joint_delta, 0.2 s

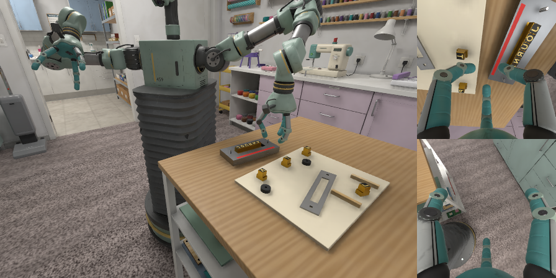R joints 87 63 -46 141 -127 109 -48, 419 -220 1070, 61 31 -73, 10 -95 -31, 142, tips 0 -82 147, 71 41 147, -71 41 147. L joints 6 120 -32 121 -90 66 -89, 276 504 877, -3 -2 -100, 8 -100 1, 48, tips 0 33 147, 27 -16 147, -28 -16 146. Torso joints 272. Base. Camera 946 503 1166, -85 -31 -43, -34 94 -1

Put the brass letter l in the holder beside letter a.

R500500500501500500501500 L468487521419524517716499t500499500i499500499m500500500 B500500500
